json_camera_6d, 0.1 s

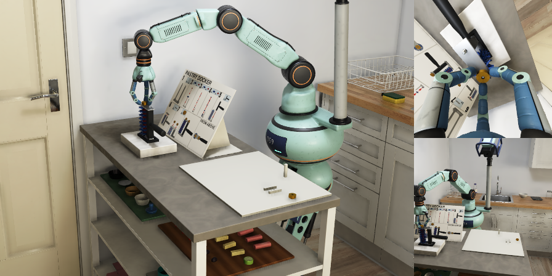R -255 -151 2415, -1 94 33, -81 -20 55, 30, tips 0 -23 147, 20 11 146, -20 12 146. Base. Camera 1717, 1 -94 -33
{"arm": {"position": [-0.255, -0.151, 2.415], "rotation": [-0.582, 0.266, -0.768, -0.813, -0.204, 0.546], "gripper": 0.030, "thumb": [0.000, -0.023, 0.147], "index": [0.020, 0.011, 0.146], "middle": [-0.020, 0.012, 0.146]}, "base": [0.000, 0.000, 0.000]}

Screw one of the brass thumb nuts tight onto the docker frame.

{"arm": {"position": [-0.255, -0.151, 2.415], "rotation": [-0.156, 0.327, -0.932, -0.988, -0.063, 0.143], "gripper": 0.031, "thumb": [0.000, -0.023, 0.147], "index": [0.021, 0.012, 0.147], "middle": [-0.020, 0.011, 0.146]}, "base": [0.000, 0.000, 0.000]}
